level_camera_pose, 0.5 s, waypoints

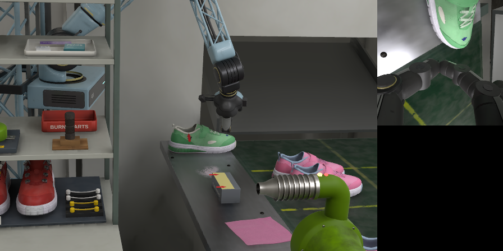R 172 667 2174, 8 84 54, 15 -55 82, 0, tips 0 -12 175, 30 98 175, 0 7 177, -30 95 176. Base. Camera 802, 1 30 96, 100 -4 0
R543667793508584554515445582000t500500500i500500500m500500500r500500500 B500500500

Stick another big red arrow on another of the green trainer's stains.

R546669818488588546491453588000t500499500m500501500 B501500500
